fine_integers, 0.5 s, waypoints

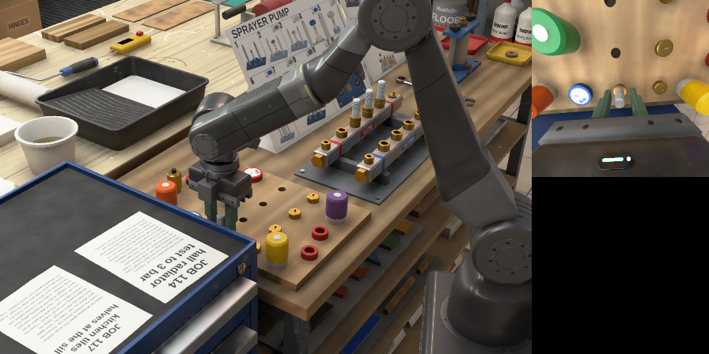R 558 -33 45, 0 0 -100, -92 38 0, 33. Base. Camera 230 1045 846, 19 -83 -53, -97 -22 0
55846,-3303,4453,17472,-26081,3,3282,0,0,0

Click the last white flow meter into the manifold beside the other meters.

55832,-3348,4478,17468,-26084,0,882,-3,-4,0
